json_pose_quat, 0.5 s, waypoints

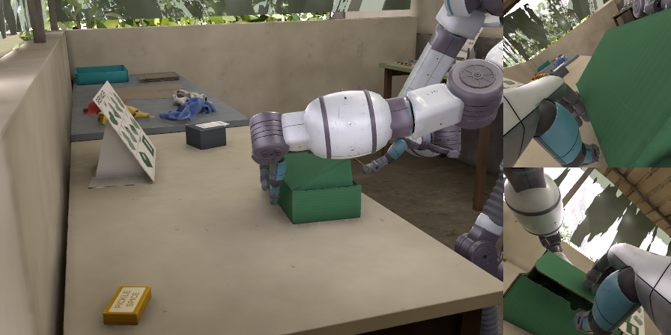R 573 19 892, 81 -11 -58, 57 -8 82, 43, tips 22 26 153, 30 90 155, 6 90 154. L 821 3 831, -6 -26 -96, 24 93 -27, 43, tips 22 -26 153, 29 -90 154, 6 -90 154. Base. Camera 1290 1265 1285, -30 -91 -28, -95 32 -3
{"right": {"position": [0.573, 0.019, 0.892], "rotation": [0.346, 0.671, 0.582, 0.302], "gripper": 0.043, "thumb": [0.022, 0.026, 0.153], "index": [0.030, 0.090, 0.155], "middle": [0.006, 0.090, 0.154]}, "left": {"position": [0.821, 0.003, 0.831], "rotation": [0.016, -0.127, -0.983, 0.134], "gripper": 0.043, "thumb": [0.022, -0.026, 0.153], "index": [0.029, -0.090, 0.154], "middle": [0.006, -0.090, 0.154]}, "base": [0.000, 0.000, 0.000]}

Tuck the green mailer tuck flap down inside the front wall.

{"right": {"position": [0.602, 0.014, 0.883], "rotation": [0.330, 0.679, 0.588, 0.289], "gripper": 0.044}, "left": {"position": [0.819, 0.004, 0.828], "rotation": [0.016, -0.128, -0.983, 0.133], "index": [0.030, -0.090, 0.154]}}
